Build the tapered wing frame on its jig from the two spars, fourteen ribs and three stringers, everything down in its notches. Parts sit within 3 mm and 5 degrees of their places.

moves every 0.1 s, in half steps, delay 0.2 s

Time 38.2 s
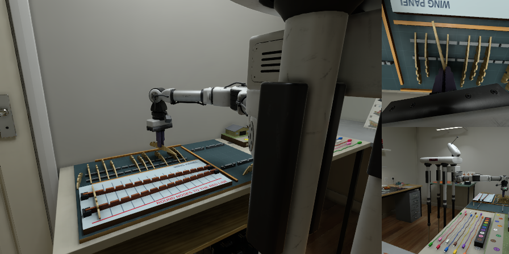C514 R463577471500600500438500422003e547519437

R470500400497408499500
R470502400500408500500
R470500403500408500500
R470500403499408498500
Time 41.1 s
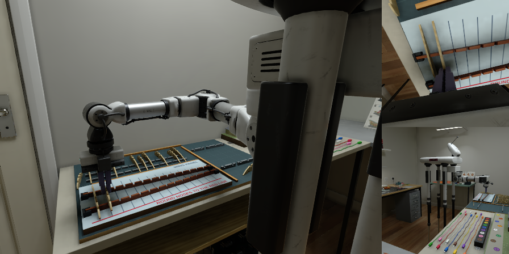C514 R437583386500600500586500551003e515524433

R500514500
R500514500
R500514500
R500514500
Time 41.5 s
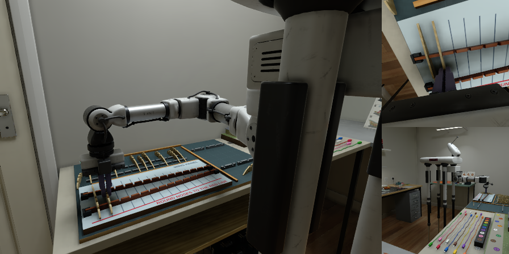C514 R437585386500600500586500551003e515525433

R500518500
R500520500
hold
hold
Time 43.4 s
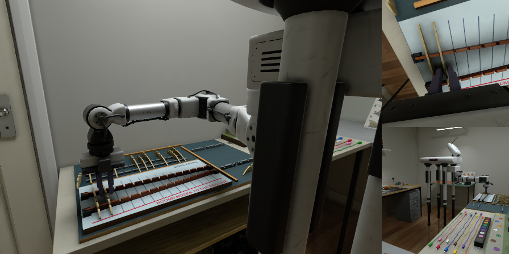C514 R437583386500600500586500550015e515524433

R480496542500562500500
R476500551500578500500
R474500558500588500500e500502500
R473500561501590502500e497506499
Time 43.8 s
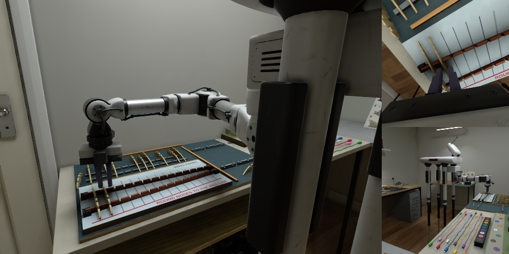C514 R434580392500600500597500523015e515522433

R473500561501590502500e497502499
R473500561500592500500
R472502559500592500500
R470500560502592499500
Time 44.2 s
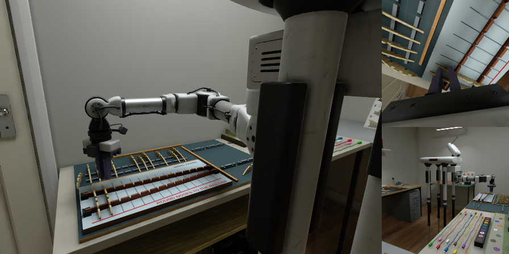C514 R429580405500600500591500458015e515523433

R471500562503592501500
R473500561501592502500
R473500561501592502500
R473500561500590500500
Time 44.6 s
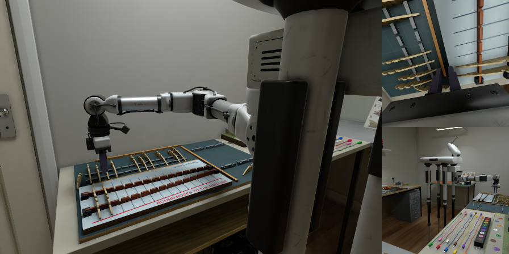C514 R422580418501600500544500410015e512522432

R471500562500590500500
R471500562501592502500
R472500559503590501500
R475500557502586499500
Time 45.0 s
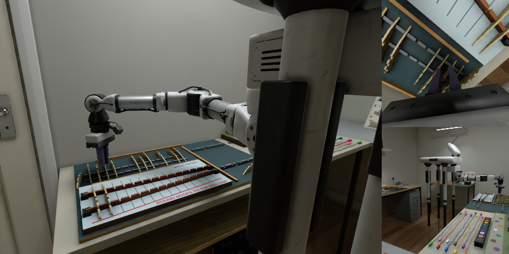C514 R417580431501600499477499403015e507521430

R479506548500572500500
R484512537501556502500
R488512522501534502500
R493510512500518500500
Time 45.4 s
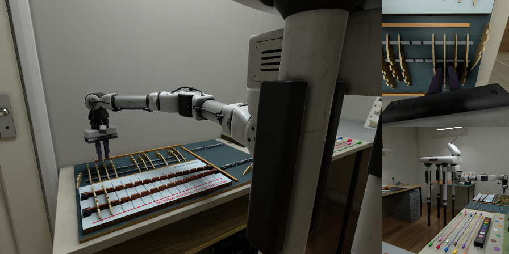C514 R411581443501600499425500434015e500522426

hold
R500504500
hold
hold
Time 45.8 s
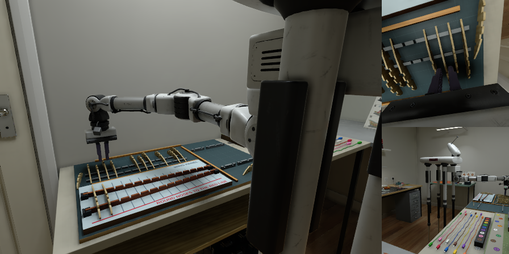C514 R409583446500600499414500449015e497523425

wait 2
R500506500
R499516498
R499526498
R500530500
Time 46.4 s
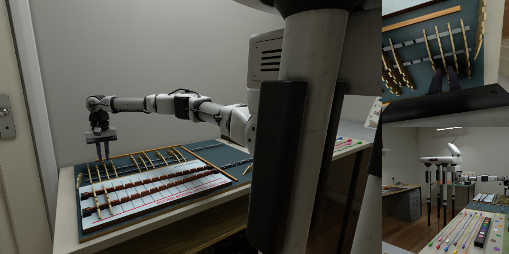C514 R410583446500600499414500448015e497523425

R500526500
R500520500
R500510500
R500504500500500500484
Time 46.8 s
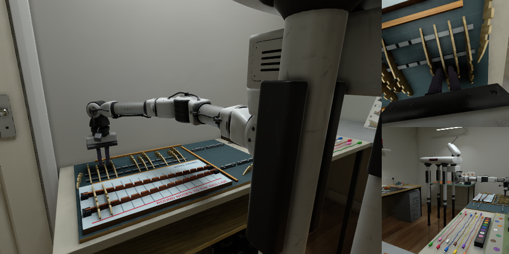C514 R409589446500600499414500448015e497526425

hold
hold
hold
hold
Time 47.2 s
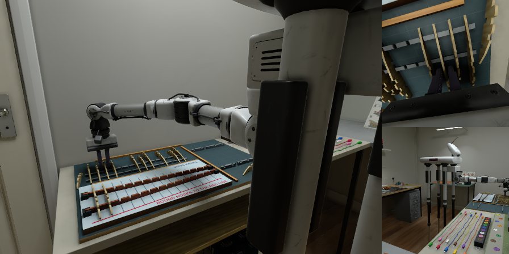C514 R409591446500600499414500448015e497527425

hold
R500498500
R500490500
R500478500
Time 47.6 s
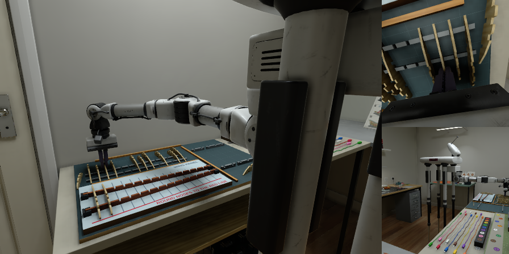C514 R409591446500600499414500448003e497527425

R502464499
R503456498500496500500
R504454492500486500500
R509458485500474500500
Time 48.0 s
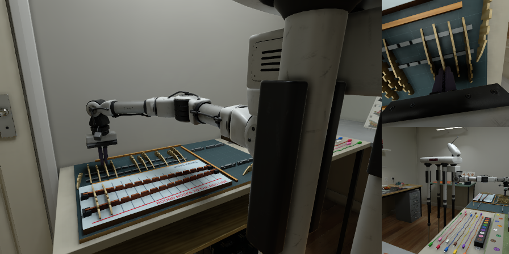C514 R409586446500600499414500448003e497525425

R519472471500452500500
R527486458500432500500
R531496449500418500500
R533500445499412498500
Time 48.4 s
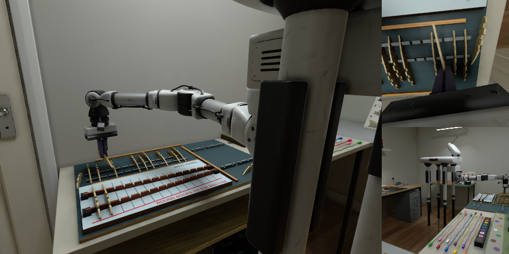C514 R412578442500600499427500432003e501520427

R535500444499410498500
R535500444499408498500e533508514
R535500444500408500500
R534502442499408498500
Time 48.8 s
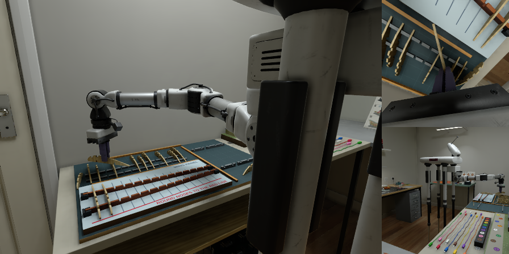C514 R419577431500600500482500402003e509519430

R534500442499408498500
R534500442499408498500
R535500444500408500500
R535500444500408500500
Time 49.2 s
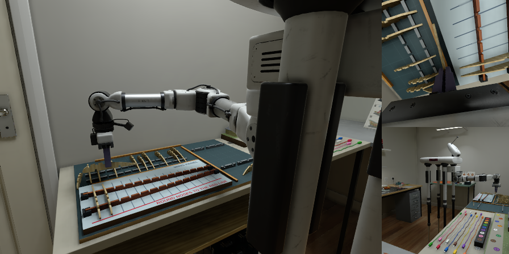C514 R426577418500600501549500413003e516520433

R534500442499406498500
R534500442499406498500
R535500444499408498500
R533500445499410498500e507514503
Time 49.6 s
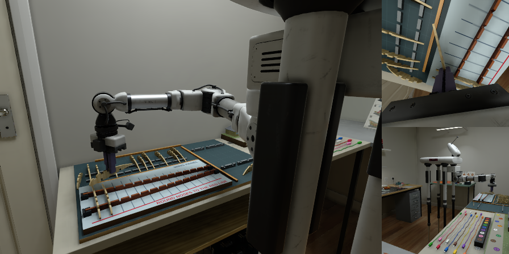C514 R434577406500600501593501464003e520520434

R529500450499420498500
R526504459499432498500
R519508471499452498500
R511514483498472501500
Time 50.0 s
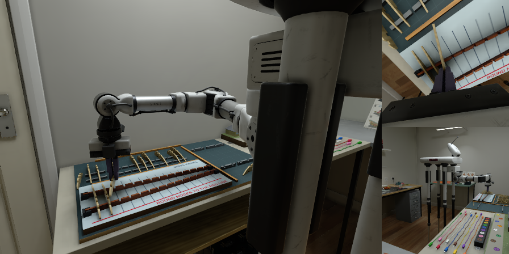C514 R441577394500600501596500529003e522522435

R504516492498488501500
R502514499
hold
R500502500
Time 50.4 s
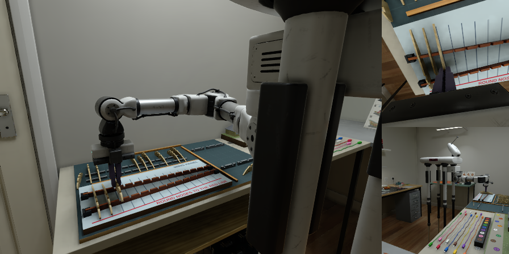C514 R444579390499600500586501551003e523524435

hold
hold
R500502500
R498506501
R498510501
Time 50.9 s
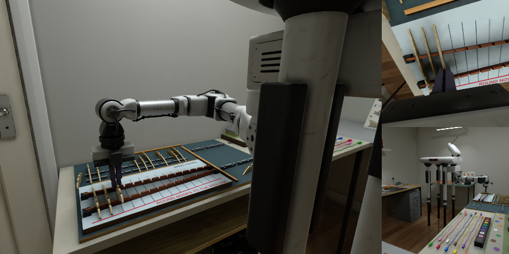C514 R444580390500600500586501551003e523525435

R500510500
R500510500
R500512500
R500512500
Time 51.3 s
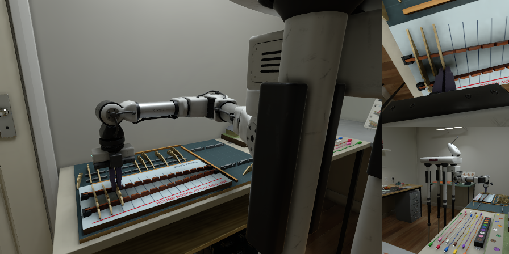C514 R443582390500600500586501551003e523525435

R500512500
R500516500
R500516500
R500514500
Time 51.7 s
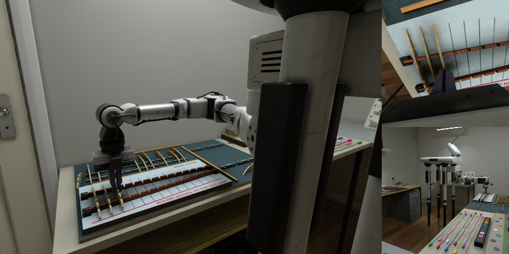C514 R443584390499600500586501551003e523526435

R500514500
R500516500
R500520500
hold
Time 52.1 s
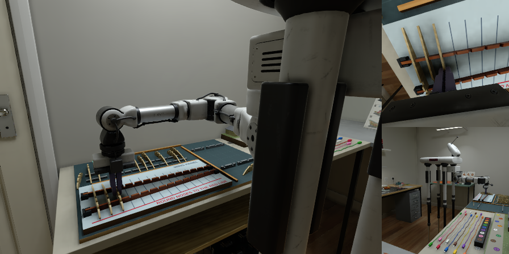C514 R443586390500600499586501551003e522527435

hold
hold
R500510500
R500506500500500500512
R500504500
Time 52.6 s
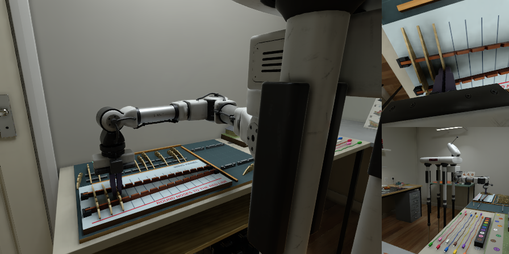C514 R443587390499600500586501551003e522528435

hold
hold
hold
hold
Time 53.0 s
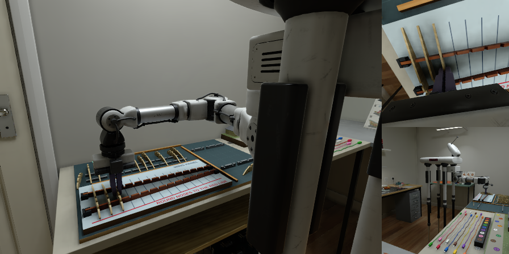C514 R443587390499600500586501551006e523527435

R500498500
R500490500
R501482502
R501472502502502499500
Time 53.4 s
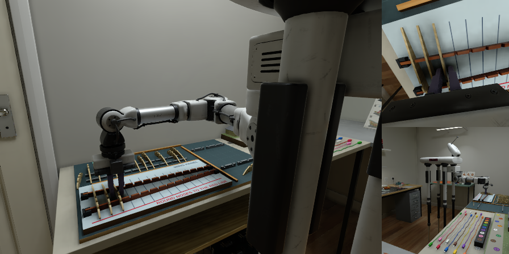C514 R443587390499600500586501551015e523528435

R502468506502506499500
R500476519500522500500
R501488535500540500500
R502496554500560500500
